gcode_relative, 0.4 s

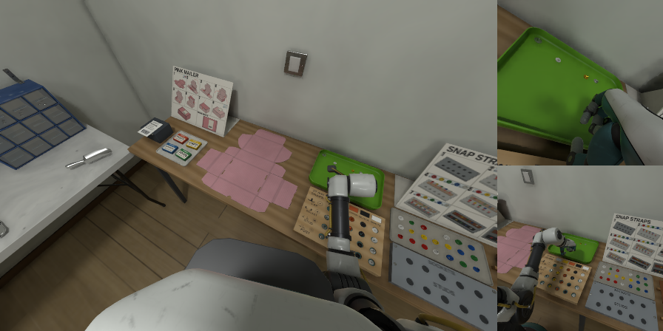R 494 -326 842, 0 0 -100, 85 -53 0, 11, tips 17 28 106, 18 66 108, 6 44 74, -10 40 66, -22 39 59. Base. Camera 68 12 1498, 58 12 -80, 20 -98 0

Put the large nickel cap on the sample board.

G91 G1 X86.5 Y31.3 Z1.1 A0.4 B0.1 C5.0 S10.9
